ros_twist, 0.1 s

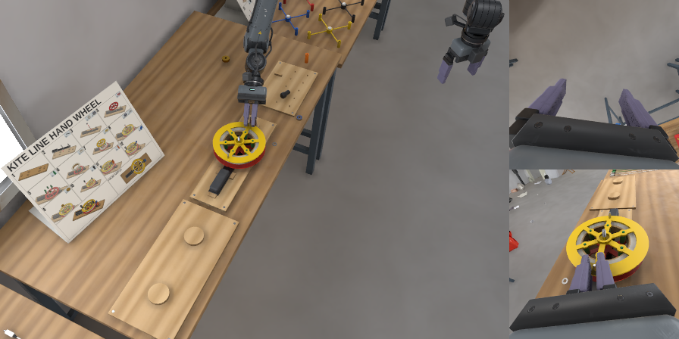R 239 -594 886, 80 -39 -45, -44 -90 0, 14. L 463 -18 1118, 0 0 -100, 0 100 0, 94. Base. Camera 1260 -938 2097, -55 20 -81, 34 94 0

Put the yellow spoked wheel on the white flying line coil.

right_twist: {linear: {x: 0.004, y: 0.001, z: 0.035}, angular: {x: 0.00, y: 0.00, z: 0.00}}
right_gripper: {position: 0.020}
left_twist: {linear: {x: 0.000, y: 0.000, z: 0.000}, angular: {x: 0.00, y: 0.00, z: 0.00}}
left_gripper: {position: 0.094}
cmd_vel: {linear: {x: 0.000, y: 0.000}, angular: {z: 0.00}}
